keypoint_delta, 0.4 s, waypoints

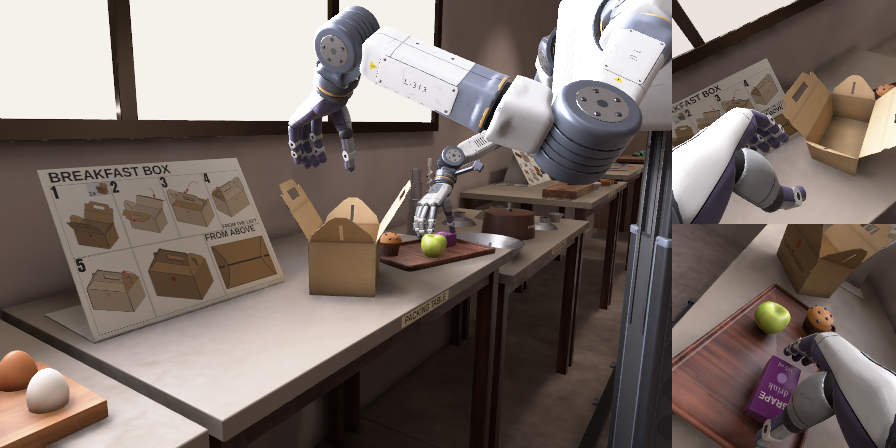R 291 293 1394, 11 98 -14, -72 -1 -69, 96, tips 15 -11 124, 21 104 125, 4 104 125, -13 105 121, -28 103 103. L -4 57 862, 20 94 29, 67 8 -74, 59, tips 15 -10 125, 21 -84 126, 4 -84 125, -12 -85 122, -27 -87 109. Base. Camera 1138, 0 19 98, 100 0 0

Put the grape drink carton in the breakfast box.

R502517497t500500500m500500500r500500500l500500500 L500500500503500496497500503t500500500i500500500m500500500r500500500l500500500 B500500500
